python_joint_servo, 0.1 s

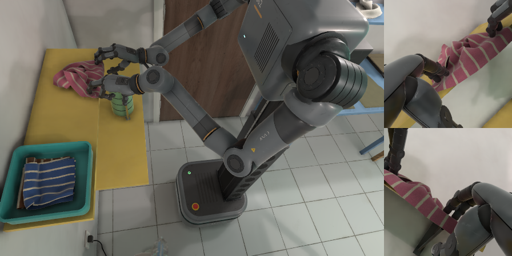R joints -2 48 -32 88 -111 -34 157, 577 -245 363, 85 9 -52, 52 6 85, 51, tips 17 13 124, 27 81 124, 6 81 124, -13 40 67. L joints 18 10 -54 94 -29 -55 60, 558 -82 370, 40 -10 -91, -88 23 -41, 96, tips 16 13 122, 29 -106 123, 6 -107 124, -13 -40 67. Torso joints 941. Base. Camera 456 503 1026, -21 -53 -82, -97 18 14
right.servo_j([-0.035, 0.842, -0.551, 1.543, -1.936, -0.601, 2.735])
right.gripper.move(0.051)
right.move_thumb(0.017, 0.013, 0.124)
right.move_index(0.027, 0.081, 0.124)
right.move_middle(0.006, 0.081, 0.124)
right.move_ring(-0.013, 0.040, 0.067)
left.servo_j([0.309, 0.177, -0.948, 1.640, -0.515, -0.959, 1.045])
left.gripper.move(0.096)
left.move_thumb(0.016, 0.013, 0.122)
left.move_index(0.029, -0.106, 0.123)
left.move_middle(0.006, -0.107, 0.124)
left.move_ring(-0.013, -0.040, 0.067)
torso.move(0.941)
base.move(0.000, 0.000, 0.000)

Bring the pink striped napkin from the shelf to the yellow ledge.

right.servo_j([-0.044, 0.832, -0.546, 1.546, -1.926, -0.595, 2.717])
right.gripper.move(0.049)
right.move_index(0.027, 0.078, 0.124)
right.move_middle(0.006, 0.079, 0.124)
left.servo_j([0.319, 0.170, -0.975, 1.627, -0.550, -1.023, 1.118])
left.move_thumb(0.017, 0.013, 0.122)
left.move_middle(0.006, -0.103, 0.126)
